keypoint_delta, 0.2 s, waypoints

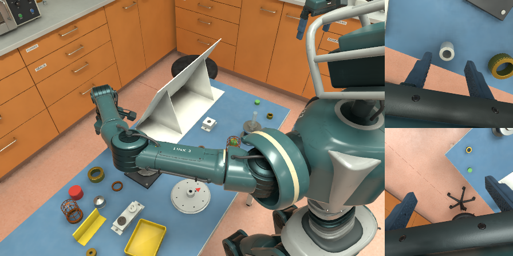R 418 491 934, 0 100 0, -88 0 -47, 110. L -283 793 703, -1 100 0, -37 0 -93, 53. Base. Camera 868, 0 72 69, 100 0 0

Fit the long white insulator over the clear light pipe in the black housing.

R500500500 L500533503499501502500500501 B500500500
